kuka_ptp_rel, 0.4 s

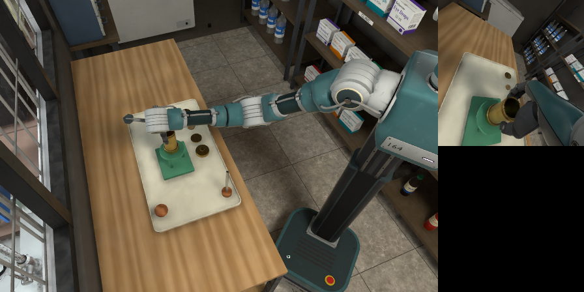R joints -2 45 42 73 -2 -114 102, 206 -697 971, 1 0 -100, -91 -41 -1, 50, tips 15 14 125, 24 79 125, 7 79 126, -10 42 56, -22 42 51. Torso joints 846. Base. Camera 713 -160 1861, -50 -31 -81, -52 85 -1

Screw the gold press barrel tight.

PTP_REL {A1 -17.08, A2 -3.69, A3 6.36, A4 15.32, A5 9.32, A6 18.55, A7 -25.40}
GRIP(58.0)
SET_thumb({thumb_x 0.1, thumb_y -0.6, thumb_z 0.0})
SET_index({index_x -0.5, index_y 1.5, index_z 0.1})
SET_middle({middle_x -0.1, middle_y 1.0, middle_z 0.0})
SET_ring({ring_x 0.1, ring_y -1.9, ring_z 6.6})
SET_little({little_x 0.6, little_y -2.2, little_z 6.1})
